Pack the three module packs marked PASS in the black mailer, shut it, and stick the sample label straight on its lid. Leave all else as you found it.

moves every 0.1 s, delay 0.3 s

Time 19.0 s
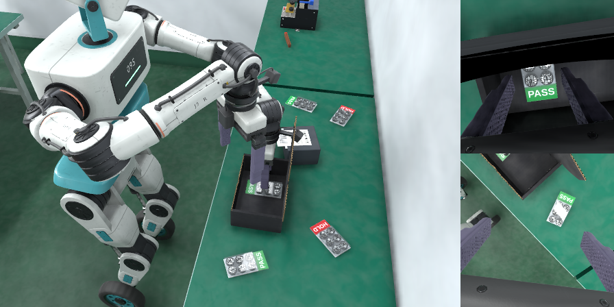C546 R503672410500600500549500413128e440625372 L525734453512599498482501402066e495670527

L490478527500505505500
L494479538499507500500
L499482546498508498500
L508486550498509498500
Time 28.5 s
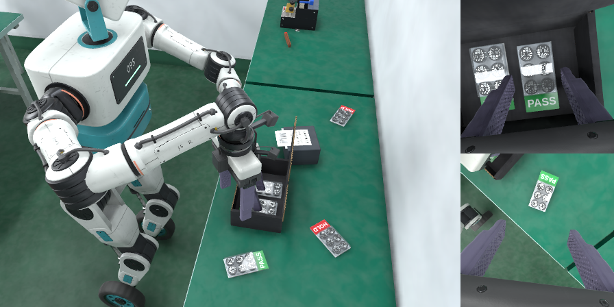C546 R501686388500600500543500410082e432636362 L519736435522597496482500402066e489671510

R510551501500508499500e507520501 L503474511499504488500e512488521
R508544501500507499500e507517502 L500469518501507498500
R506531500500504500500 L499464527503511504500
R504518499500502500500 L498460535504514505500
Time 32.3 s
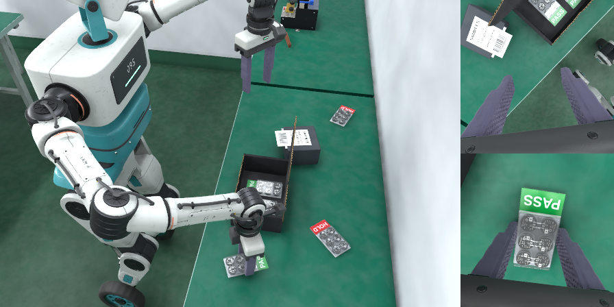C546 R508750387499600500525500403055e440660365 L515671483500600500423500437066e491624551

R494456509500506500500e495478496
R490458516500509501500e494479497
R489462526500511501500
R490467536500513501500
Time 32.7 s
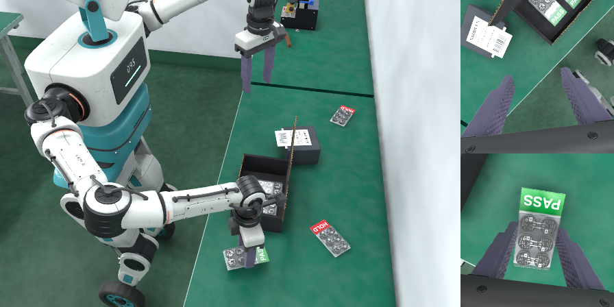C546 R507736388500600500523500403055e437652363 L515671483500600500423500437066e491624551

R496474546501512501500
R502482552501510501500
R510490556500508500500e529491527
R517498556500507500500e533494534
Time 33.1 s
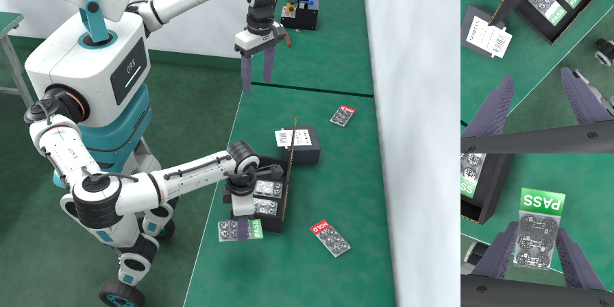C546 R503720402500600499505499400055e439645365 L515671483500600500423500437066e491624551

R524507552500507500500e534503539
R528514547501506500500e531508541
R530518539501506499500
R528519531500506498500
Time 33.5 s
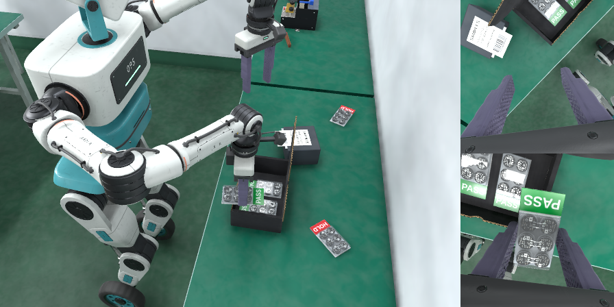C546 R508717426499600499492499400055e454644380 L515671484500600500423501437066e491624551

R521515521500504499500
R514510512500502499500
R507505504
hold
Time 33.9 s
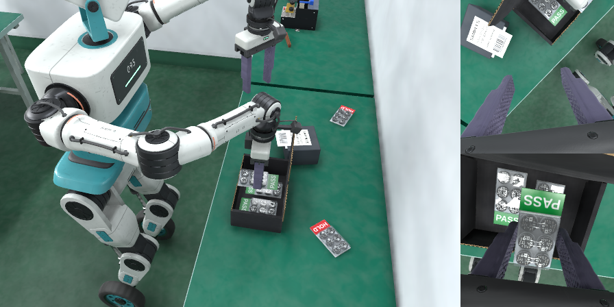C546 R520724442499600499483499401055e463648396 L516671484500600500423500437066e491624551

hold
hold
R500508500
R500518500
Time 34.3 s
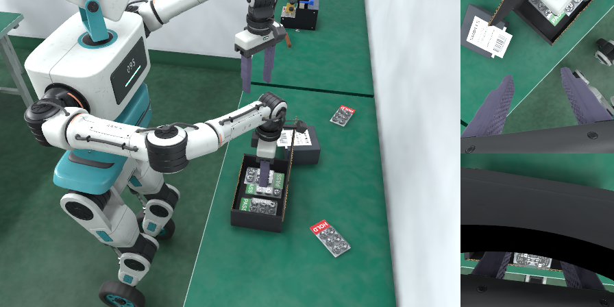C546 R522726444500600500482500402055e464649398 L515671483500600500423500437066e491624551

R500528500
R500533500
R500531500e500515502
R500525500e499510501
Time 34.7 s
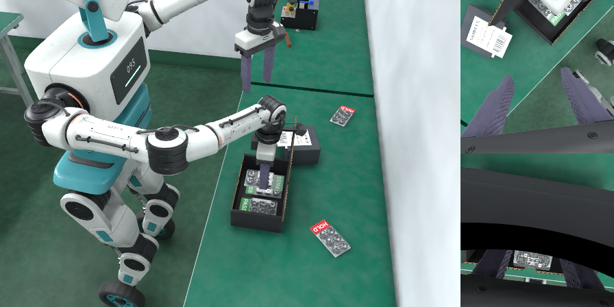C546 R522731444500600500482499402055e464653399 L515671484500600500423500437066e491624551

R500517499e500507502
R500511500500500500512e500506502
R500505501e500501501
Re500499500
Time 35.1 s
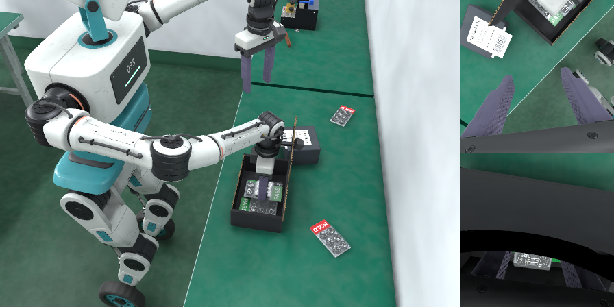C546 R522744444500600500482499402055e465659400 L515671483500600500423500437066e491624552

hold
hold
hold
hold
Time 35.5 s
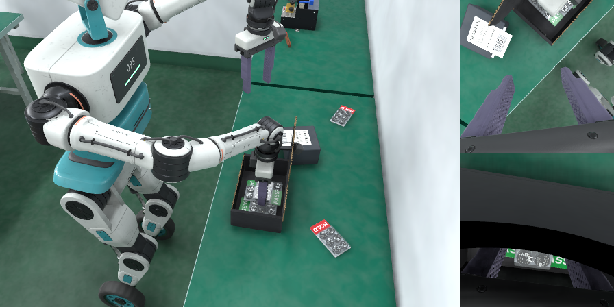C546 R522746444500600500482500402067e465659400 L516671484500600500423500436066e491624552

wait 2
R500494500 L503503499500503500465
R500485500 L508507497500507500500
R501473500 L516512495500513500500
R500463499500500500465 L523517493500519500500
R498456498500499500500 L528523491500524500500
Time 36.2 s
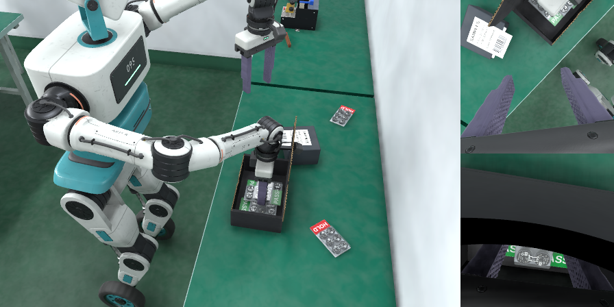C546 R522743444500600500482500402067e465658400 L517673483500600500420500441062e492625551

R495454496500497500500 L533526490500527499500
R487457489500491501500e490475483 L535527490500529499500
R480462480500485501500e485476475 L534526490500529499500
R477466473500479501500 L530523490500525499500
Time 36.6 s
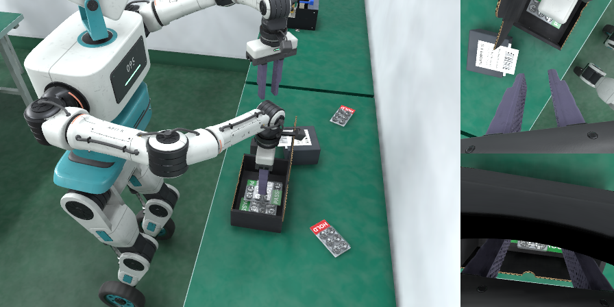C546 R522727444500600500483500401067e463649396 L527681480500600500406500466031e494631543

R477468469500474501500 L525519491499521499500
R482472467500470501500 L518513494499515499500
R488476467500468501500 L511507497500509498500
R496481469500468501500 L506503498
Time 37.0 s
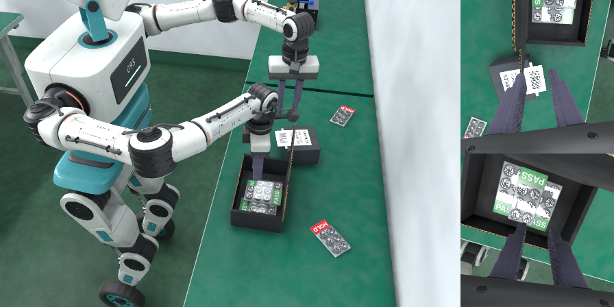C546 R512709432501600500515500401032e455640383 L542692475499600500401499510031e495638532

R502484472500468501500e491495491
R511486475500468501500 L501500500500500500500
R520486478499469500500 L500500501
R529489481499469500500
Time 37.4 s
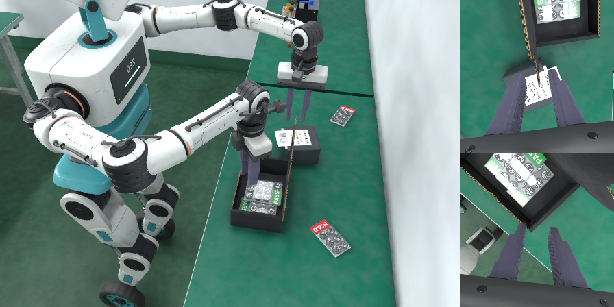C546 R509700420500600500554500416032e449638375 L545694474500600500402500518031e495639529

R535492484499469500500
R536496489500472500500
R534500492500477499500
R526502494499483499500
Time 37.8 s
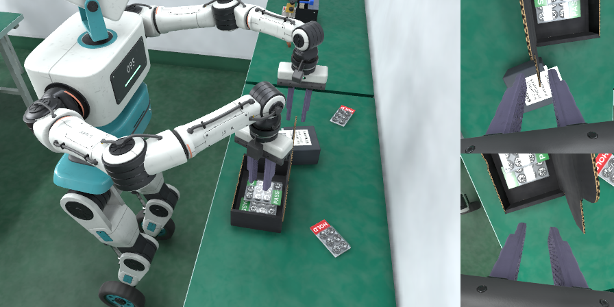C546 R519695411499600500587501451032e453638381 L545694475500600500402500518031e495639529

R516502496499490499500
R508501498499495498500
hold
hold
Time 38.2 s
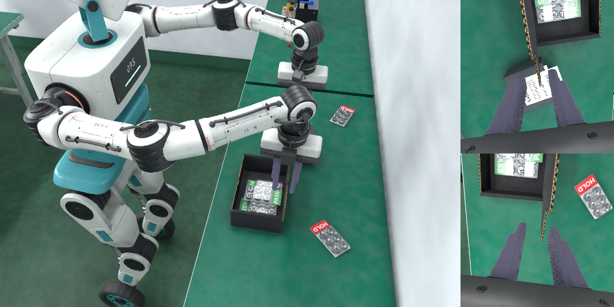C546 R532694407499600500598501481032e461639393 L545694475500600500402500518031e495639529

hold
R500503500 L500504500
R499507500 L500508499
R499514500 L500514500
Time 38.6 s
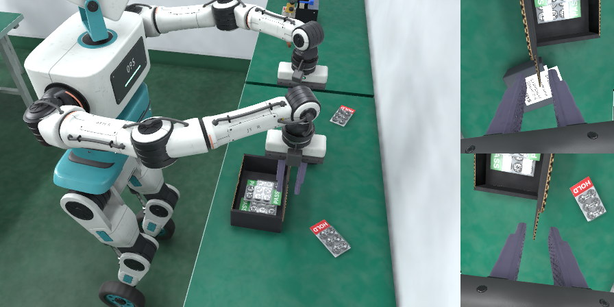C546 R533694407500600500598500483032e460639393 L545694475500600500402500518031e495639529

R500520500e500506497 L500519500e502506505
R500523501 L500523500
R499522501500501500500 L500523500
R500518500 L500517500
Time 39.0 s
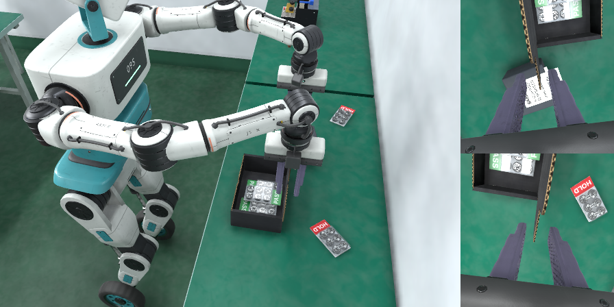C546 R533699407500600500598500483032e460641391 L545699474500600500402500518031e496642530

R500511500500500500468 L500510500500500500468
R500504500 L500504500
L500501500
R500500500
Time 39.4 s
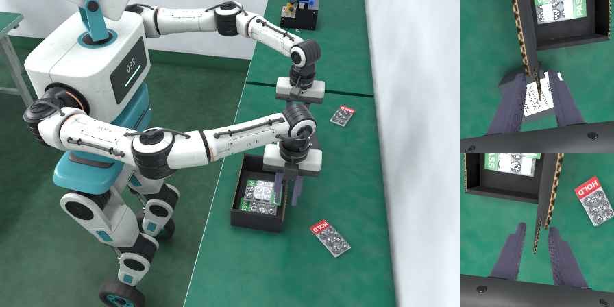C546 R533708407500600500598500482032e460645390 L545707475500600500402500518031e496645531

hold
hold
hold
hold
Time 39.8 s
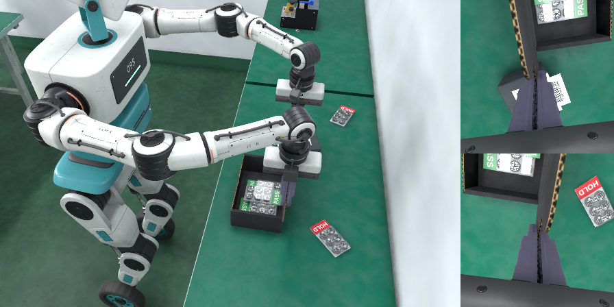C546 R533708407500600500598500482002e460645390 L545708475500600500402500518001e496646532

R499500501500504500500 L499500500500496500500
R498500501500509500500 L498500500500491500500
R496500502500516500500 L496500500500484500500
R495500503500522500500 L494500500500478500500
R494500504500524500500 L493500499500476500500e500496505
R494500504500525500500e496495495 L493500498500475500500
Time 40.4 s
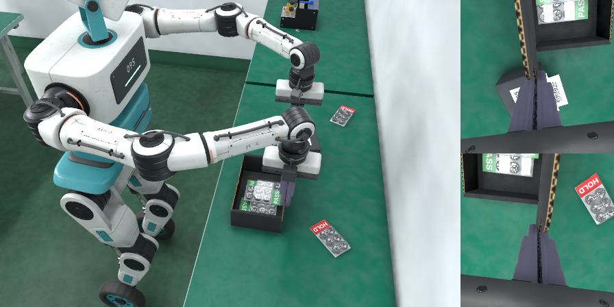C546 R532708407500600500596500472002e459645388 L544708475500600500400500509001e497646533

R494500505500526500500 L493500497500474500500
R495500505500527500500 L493500497500473500500
R495500506500526501500 L493500496500474500500
R496500506500526501500 L494500496500474500500
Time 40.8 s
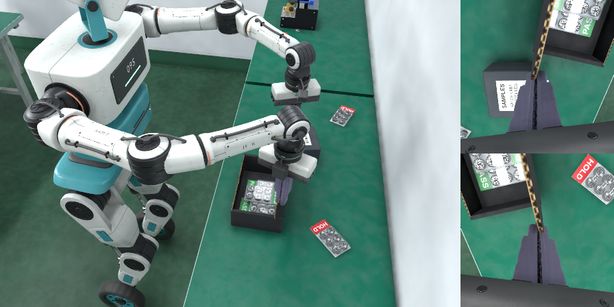C546 R529708409500600500580499439002e458644386 L542708474501600500404501472001e497644535

R496500507500526500500 L494500495500474500500
R497500507500526500500 L494500495500474500500
R497500507500525500500e499496499 L494500495500475500500e498497499
R497501507500524499500e498495497 L494500494499476499500e498495501
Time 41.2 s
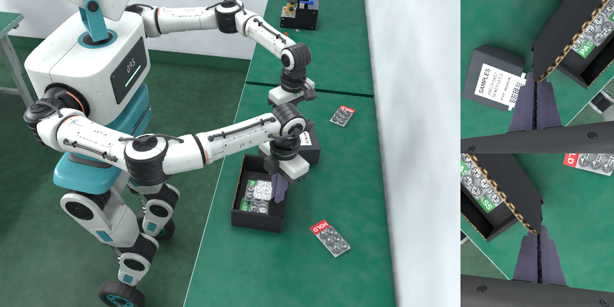C546 R527708411500600500549500413002e457644385 L539708473501600500423501436001e497644535

R496501507500524497500 L494501494499476497500
R495502508501525495500 L493501494498475496500
R494503508501524493500 L492502494497477494500
R493504507500521490500 L490504496496479491500
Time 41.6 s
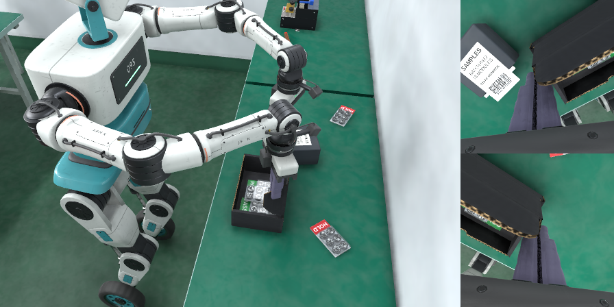C546 R526708414502600499514499401002e456643383 L536708471502600500452501412001e497643536

R489507506499515485500 L487507498495485486500
R486510504498508481500 L485509501495492482500e499493522
R483513503496503479500 L483512503496497479500e498492519
R482515502495499478500e476503478 L483515504497501477500
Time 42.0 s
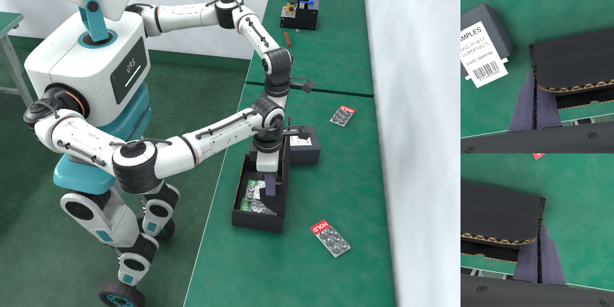C546 R523710417516599497480500402002e449642375 L533710469516599497484500401001e497642543

R483517501494496479500 L484516505499503478500
R486515501493495481500 L487515505500504480500
R490512501494496486500 L491512504500504485500
R494508501496498491500 L495508502500502490500
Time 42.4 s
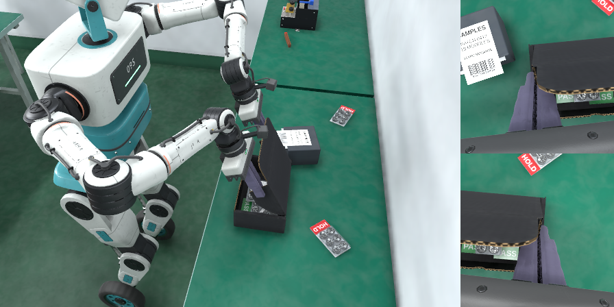C546 R516715419549587491479502402002e439645364 L525715470549587491485499401001e496640548

R497504501498499496500 L497504501500501495500
hold
hold
hold
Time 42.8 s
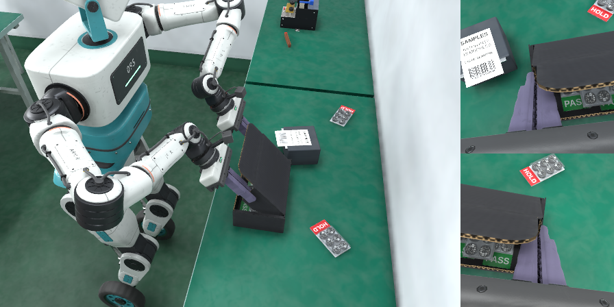C546 R512720419566574488484498401002e437650362 L522720471566574488480502402001e497643547

R500500500500500500511
hold
hold
hold
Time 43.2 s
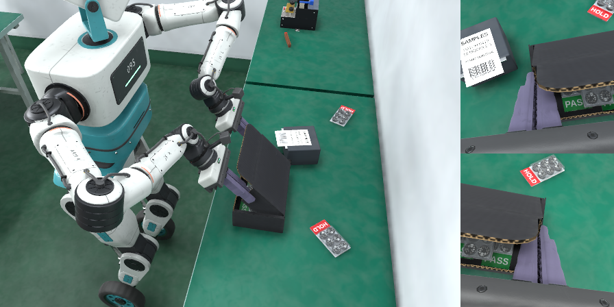C546 R512720419566574488484498401002e436649362 L522720471566574488480502402001e497643547

R496496500
R488489502
R483485503
R482484503
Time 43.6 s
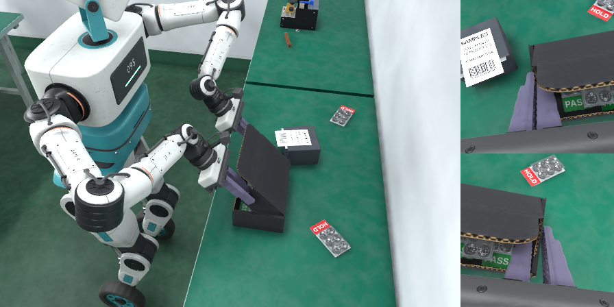C546 R511719419566574488484498401013e436649362 L522720471566574488480502402001e497643547

R486487499e492490496
R492495491
R495500484502500502500
R495501479504499505500
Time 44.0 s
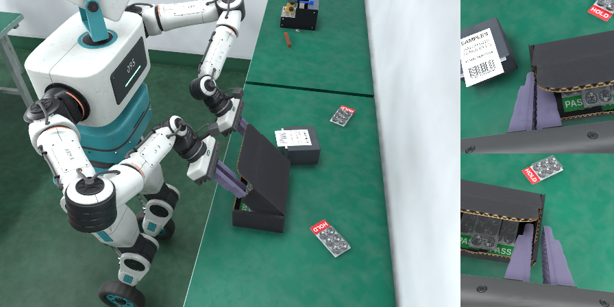C546 R504713420566574488484498401013e433646360 L522720471566574488480502402001e497643547

R495501478508497509519
R495501481513496513500
R495500486518495518500
R495499491521494521500
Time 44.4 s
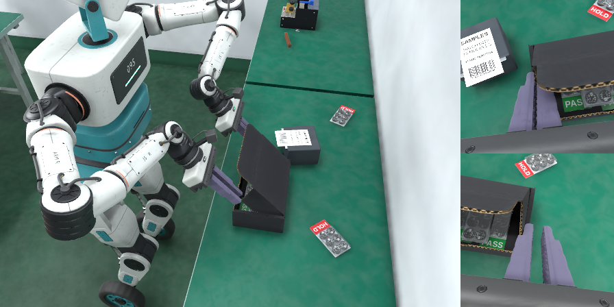C546 R502713412560580494486503401013e421646354 L522720471566574488480502402001e497643547

R496497496523494521500
R496497499523495520500
R496496502524497518500
R497494506525501517500
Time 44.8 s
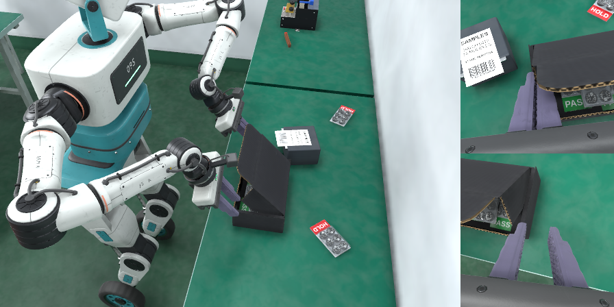C546 R500712407534591524489529405032e413646351 L522720471566574488480502402001e497643547

R500492508527505516500
R501491510528507515500e509512503
R502491510527509514500e509511503
R503490510525509513500e506515503
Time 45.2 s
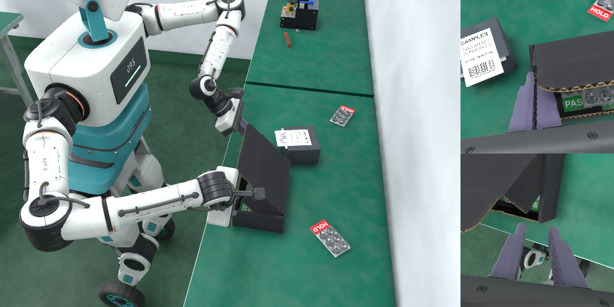C546 R499709409510578562474562426032e418651352 L522720471566574488480502402001e497643546

R503490509525509513500e504521502
R504489509527509513500e503529503
R504489508528509514500e499535504
R504489507528510514500e497538505
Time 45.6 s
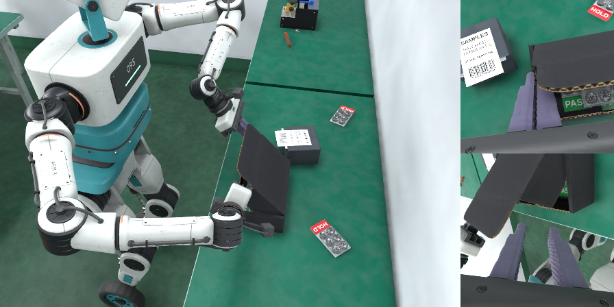C546 R500705413507554584454576455032e422657354 L522720471566574488480502402001e497643547

R505490506525509513500e495537506
R505490505522507511500e494530506
R504492504517506508500e494525505
R502495502512504506500e494521505
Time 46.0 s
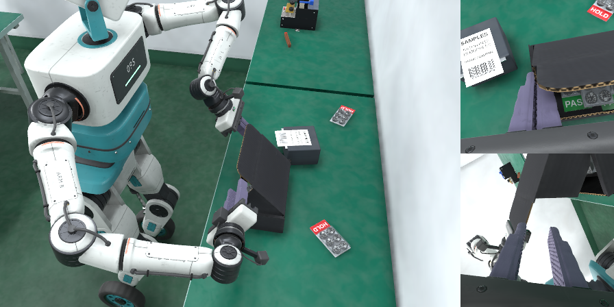C546 R502700416512518598434575495032e421673356 L522720471566574488480502402001e497642546

R501497501507502504500e496514504
hold
R501500503
R501501508
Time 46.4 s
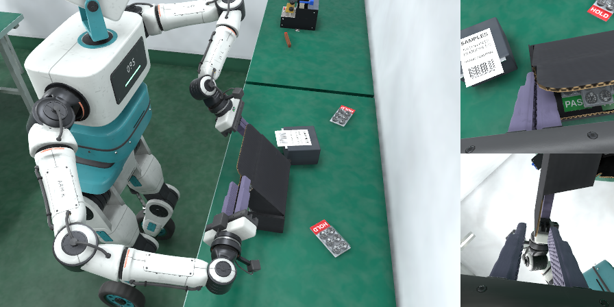C546 R504698417518500598427567513032e419682358 L522720471566574488480502402001e497643546

R502501515
R504500522e500510505
R504500522e500513506
R503500517e500510505
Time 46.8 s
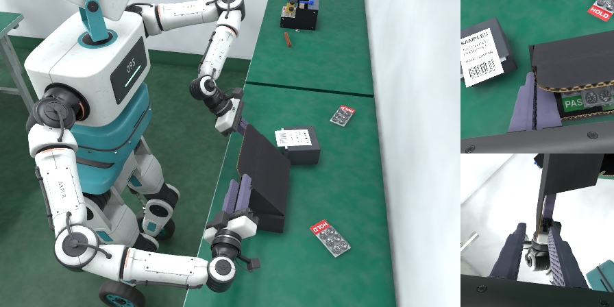C546 R504698420518500598427567513032e419683358 L522720471566574488480502402001e497643546

R502500509500501499468
R501500504
R500500500500500500500
hold
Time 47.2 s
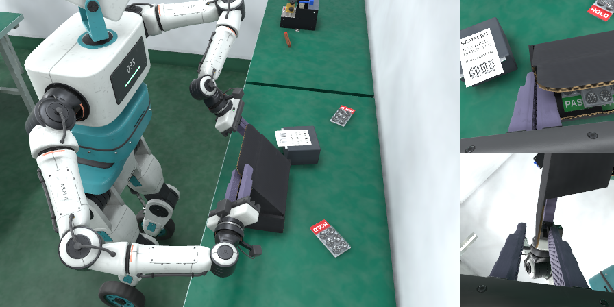C546 R506698428518500598427567513032e419687360 L522720471566574488480502402001e497643546

R500500500
hold
hold
hold
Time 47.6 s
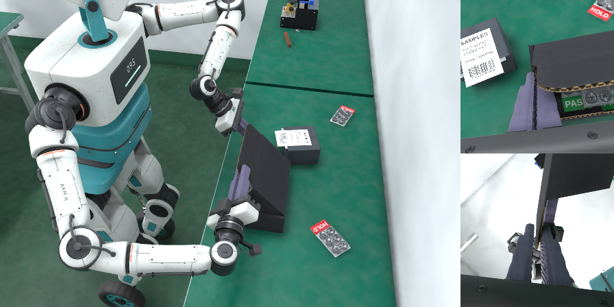C546 R506698428518500598427567513002e419687360 L522720471566574488480502402001e497643546

hold
hold
L500500500500500500511
hold
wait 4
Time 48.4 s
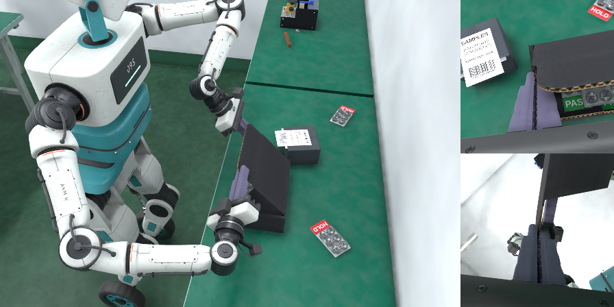C546 R506698428519500598427567514002e419687360 L522720471566574488480502402012e497642547

L496497501
L488490502
L483484503
L482483504e498488500
L487488507e498489503
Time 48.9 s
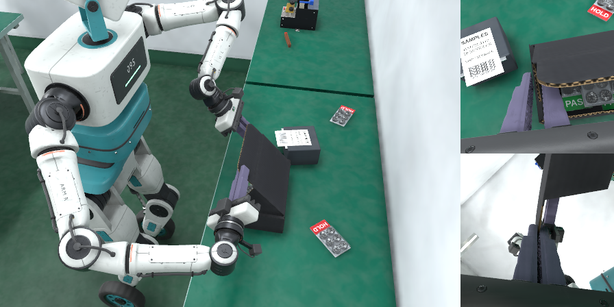C546 R506698428519500598427567514002e419687360 L519718471566574488480502402012e496642547

L495495512e498494510
R499501501500499498500 L503498519500497501500e498497518
R498502501499499495500 L506496526498493503500e496497524
R495505502498499489500e496511505 L506493524496488506500
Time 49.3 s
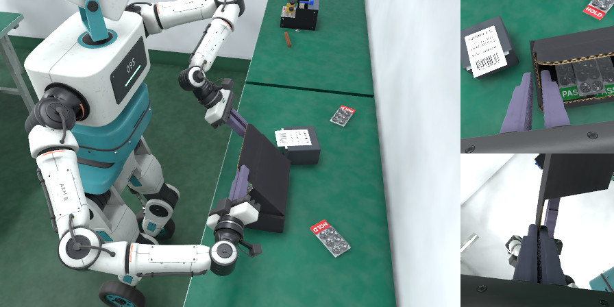C546 R506698428519500598427567514002e419687360 L514713474566574488480502402012e496638549

R493509502496500481500e492519508 L504489515494482508500
R492511502496500477500e491522510 L503486506493476510500
R493512501495500475500e493521510 L503484502493473512500
R493512501495500474500 L502484500492473512500
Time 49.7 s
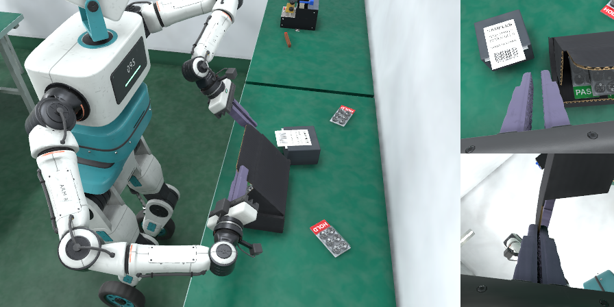C546 R504699428518500598436576512002e417692362 L516710484562578493494497400012e494636557

R494513501495500473500 L501484499492474511500
R495513501495500473500 L500488494493474511540
R496513501495500473500 L499493484493474511540
R497513501495500474500 L498498472492474511540
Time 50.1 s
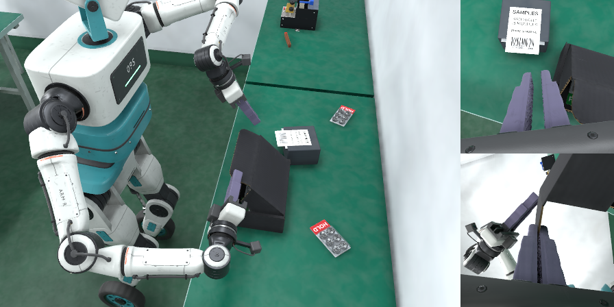C546 R501705429518500598469595506002e413699366 L517703484548588506534487407012e494635554

R498513500495500475500 L496503461491474512540e502505462
R499513500494500474500 L495506455491474512540
R500513500494500473500 L496506454492474511540
R501512500494500473500e502506506 L496507454492475510524
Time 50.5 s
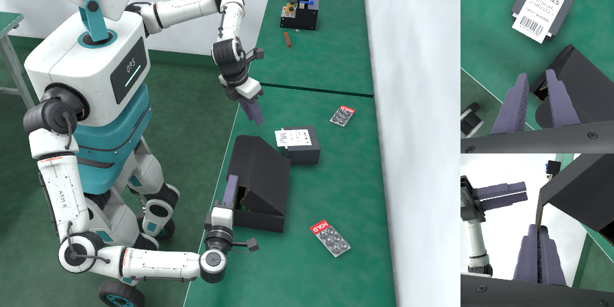C546 R499711429518500598513599498002e412703369 L516701473525596510574488434052e496636541

R502512500494500473500e503505506 L496510455492476509500
R504511499495501473500e504505507 L497518463493480508500
R505510499495501474500 L499527476495487505500
R505508499495500478500 L501532488497494502500
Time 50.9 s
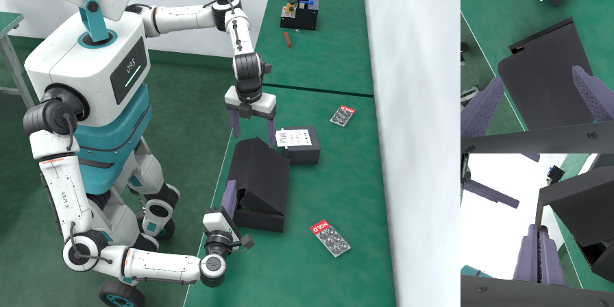C546 R499716429518500598551585491002e413707372 L513704453505600505595497469098e494642523

R503505500496500485500 L501533496
R501503500498500491500 L500526499499500499500
L500516500
R500500500499500499500 L500508501
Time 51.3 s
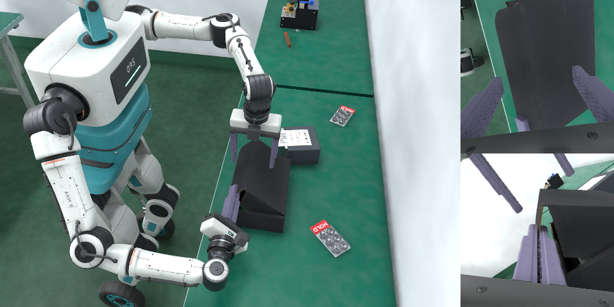C546 R501719429518500598574566487002e416709375 L513715446499600500598501482098e493650518

L501503501
R500500500
hold
hold
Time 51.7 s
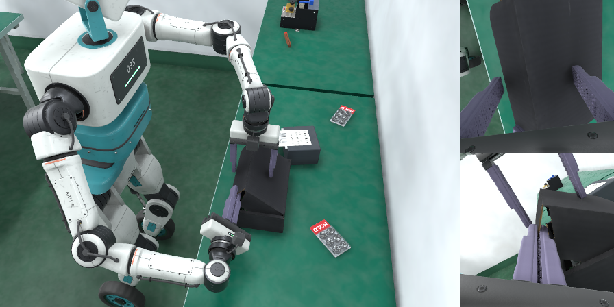C546 R501720429518500598577562486002e416709375 L513722445500600500598500481098e494652518

R500499500499500500517
R499499500
R498499500
R497498500
hold
